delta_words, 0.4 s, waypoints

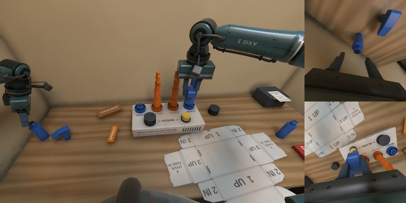R 142 302 399, 1 100 0, -100 1 5, 27. L -521 406 364, -28 94 -19, 56 0 -83, 62. Base. Head -8 41. Camera 542, 0 66 76, 100 0 0

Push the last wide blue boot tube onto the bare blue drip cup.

R right 42 up 76 away 78 ccw 5 close 7 L right 0 B500500500
